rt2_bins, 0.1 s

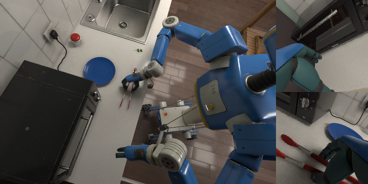R 510 -156 18, 13 31 -94, 93 -37 1, 35, tips 15 23 124, 21 72 125, 4 74 124. L 543 192 223, 0 0 -100, -100 0 0, 96, tips 15 12 123, 21 -106 124, 4 -106 125. Base. Camera 589 151 876, -14 -31 -94, -99 12 11

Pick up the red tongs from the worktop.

0 128 128 128 128 128 128 215 128 128 128 128 127 128 128 125 127 128 128 128 128 128 128 0 128 128 128 128 128 128 128 128 128 128 128 128
